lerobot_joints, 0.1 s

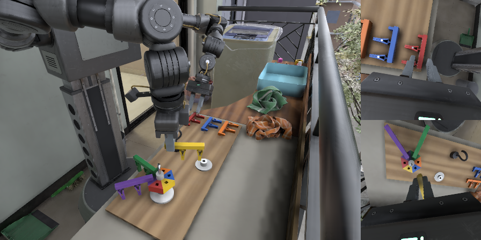R joints 107 15 -118 72 -71 30 112, 606 -171 187, -9 10 -99, -57 81 13, 12. L joints 69 57 -91 123 -50 -7 -114, 409 206 53, 6 -53 -85, -99 -15 3, 30. Torso joints 719. Camera 899 -481 525, -54 65 -53, 78 63 -3
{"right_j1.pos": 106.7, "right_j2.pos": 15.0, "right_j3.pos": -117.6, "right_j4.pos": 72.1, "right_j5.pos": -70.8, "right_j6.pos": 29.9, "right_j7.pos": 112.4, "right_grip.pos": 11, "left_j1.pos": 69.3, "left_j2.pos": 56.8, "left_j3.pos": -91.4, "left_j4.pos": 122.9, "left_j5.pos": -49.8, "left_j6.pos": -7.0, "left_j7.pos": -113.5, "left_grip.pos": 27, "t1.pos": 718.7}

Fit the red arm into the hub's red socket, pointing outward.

{"right_j1.pos": 106.1, "right_j2.pos": 16.4, "right_j3.pos": -117.7, "right_j4.pos": 74.0, "right_j5.pos": -71.1, "right_j6.pos": 23.8, "right_j7.pos": 137.5, "right_grip.pos": 0, "left_j1.pos": 69.4, "left_j2.pos": 56.8, "left_j3.pos": -91.4, "left_j4.pos": 123.0, "left_j5.pos": -49.9, "left_j6.pos": -6.9, "left_j7.pos": -113.4, "left_grip.pos": 27, "t1.pos": 718.0}
